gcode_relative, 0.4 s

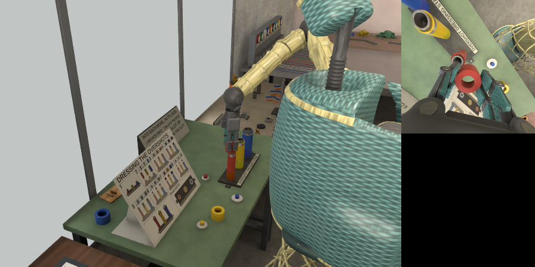R 519 -231 222, 1 0 -100, -70 71 0, 47. Base. Camera -237 1031 1064, 52 -71 -47, -81 -59 0

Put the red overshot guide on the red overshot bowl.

G91 G1 X4.1 Y-35.0 Z-8.9 A-0.2 B0.2 C0.6 S37.5
